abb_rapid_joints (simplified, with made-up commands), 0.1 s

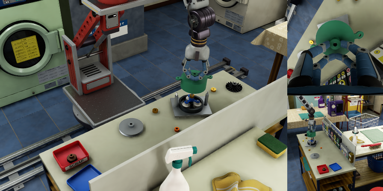R joints -1 56 91 0 33 -44, 792 16 186, 0 0 -100, 71 71 0, 22, tips 18 -18 146, 18 19 146, -18 6 141, -18 -4 141. Torso joints 565. Base. Camera 1548 -766 911, -65 45 -61, 57 82 0
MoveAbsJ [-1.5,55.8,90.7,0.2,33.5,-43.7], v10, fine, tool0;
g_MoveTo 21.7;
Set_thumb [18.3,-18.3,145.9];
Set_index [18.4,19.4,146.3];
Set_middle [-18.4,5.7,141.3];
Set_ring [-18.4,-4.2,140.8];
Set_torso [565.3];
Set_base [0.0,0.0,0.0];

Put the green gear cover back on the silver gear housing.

MoveAbsJ [-1.5,56.2,90.6,0.4,33.3,-43.8], v30, fine, tool0;
g_MoveTo 6.7;
Set_thumb [18.3,9.5,132.0];
Set_index [18.4,-20.5,124.3];
Set_middle [-18.4,-18.2,126.4];
Set_ring [-18.4,18.6,126.7];
